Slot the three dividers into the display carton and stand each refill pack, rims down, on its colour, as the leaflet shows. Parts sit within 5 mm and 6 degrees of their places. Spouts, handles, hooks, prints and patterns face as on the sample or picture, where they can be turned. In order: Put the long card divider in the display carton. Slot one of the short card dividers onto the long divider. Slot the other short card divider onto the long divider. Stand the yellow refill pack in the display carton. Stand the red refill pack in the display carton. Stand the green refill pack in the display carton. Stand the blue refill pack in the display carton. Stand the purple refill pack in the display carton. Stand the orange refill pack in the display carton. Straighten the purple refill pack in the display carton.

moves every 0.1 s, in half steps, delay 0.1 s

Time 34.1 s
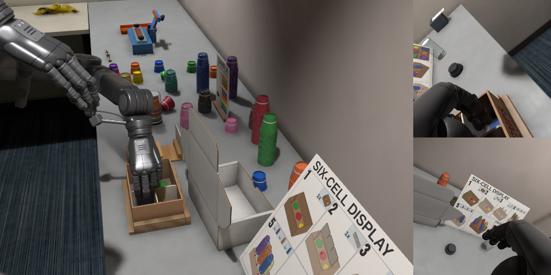C532 R440576401500600500600500494096t515488623i521606624m504606625r487607622l472604602e385572344 L460667455500600499476501597016t515469625i524438626m506438625r490460566l478461559e410623541

hold
L498500501
L498500501501498502500
L499500498
L501498494
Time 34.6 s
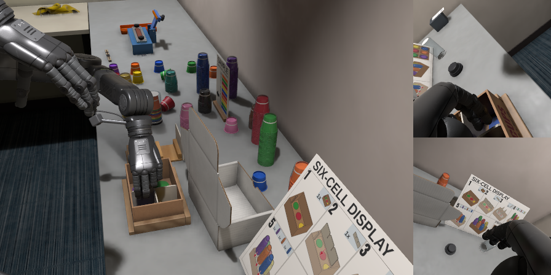C532 R440576401500600500600500494096t515488623i521606624m504606625r487607622l472604602e385572344 L460668455500600500476500597016t515469625i524438626m506438625r490460566l478461559e410623541

hold
hold
L497496502
L496496508
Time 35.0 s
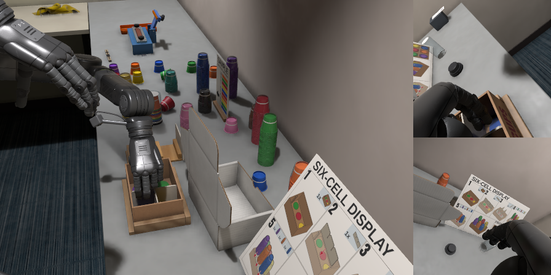C532 R440576401500600500600500494096t515488623i521606624m504606625r487607622l472604602e385572344 L460668455499600500475500597016t515469625i524438626m506438625r490460566l478461559e410623541

L496496508
hold
hold
hold
L498484501t500505500i500495500m500495500
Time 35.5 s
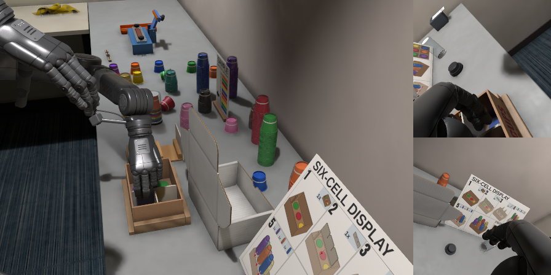C532 R440576401500600500600500494096t515488623i521606624m504606625r487607622l472604602e385572344 L460667456500600500475500597016t515469625i524438626m506438625r490460566l478461559e410623541

L498468504t500508500i500492500m500492500
L498452516499490498500
L495452532499478498500
L491462559499462498500
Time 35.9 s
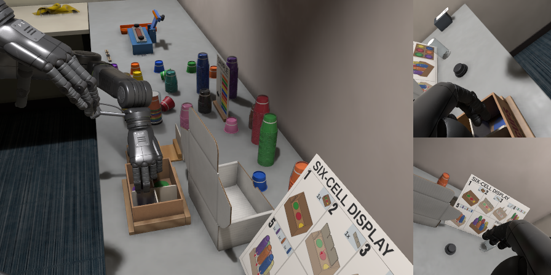C532 R440576401500600500600500494096t515488623i521606624m504606625r487607622l472604602e385572344 L459660458500600499469501595031t515476625i524430626m506430625r490460566l478461559e409620545

L491476580499452498500
L490486593499446498500e451482581
L490492593499446498500e449482575
L492494592499446498500
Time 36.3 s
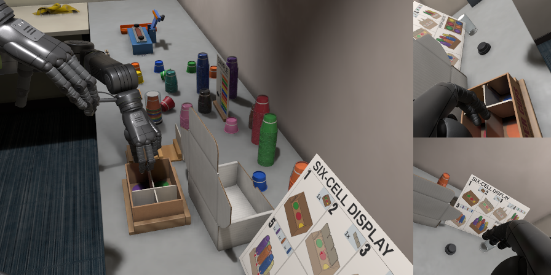C532 R440576401500600500600500494096t515488623i521606624m504606625r487607622l472604602e385572344 L458657473502600499443502582032t515476625i524430626m506430625r490460566l478461559e403618556

L495498594499446498500
L504498593499446498500
L512496590499446498500
L523496588500444500500
